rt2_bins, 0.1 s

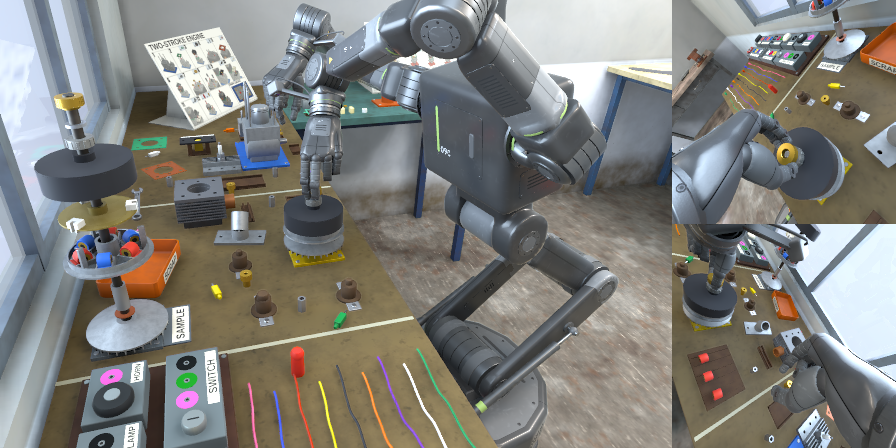R 391 -283 207, 0 0 -100, 91 42 0, 11, tips 15 28 124, 15 65 125, 6 43 74, -10 40 66, -21 39 59. L 439 -27 144, 0 -1 -100, -52 -85 0, 25, tips 16 -27 124, 23 -67 126, 6 -66 125, -10 -43 56, -22 -42 50. Base. Camera 779 758 555, -39 -78 -50, -90 44 1

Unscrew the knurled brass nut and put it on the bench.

0 128 128 128 128 128 128 226 128 128 128 128 128 128 128 128 128 128 128 128 128 128 128 128 128 128 128 129 167 229 128 129 128 128 128 128 128 128 128 128 128 128 128 128 128 128 128 128
